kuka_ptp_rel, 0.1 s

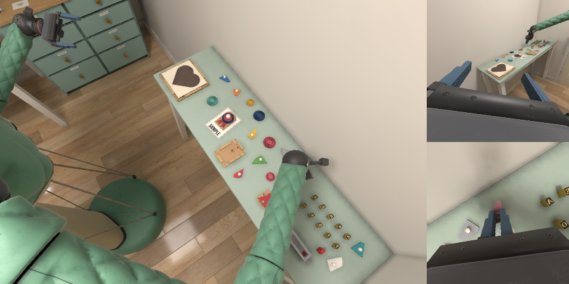R joints 8 63 -24 88 35 -57 60, 703 -745 54, 40 -33 -86, -63 -78 1, 11. L joints -13 22 23 117 106 -73 91, 571 369 268, 49 -87 -7, -83 -43 -37, 110. Torso joints 901. Base. Camera 288 -581 936, 30 23 -92, 59 -81 -1

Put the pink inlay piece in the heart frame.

R: PTP_REL {A1 0.06, A2 0.27, A3 -0.09, A4 2.34, A5 -0.07, A6 -0.97, A7 -0.20}
R: GRIP(7.0)
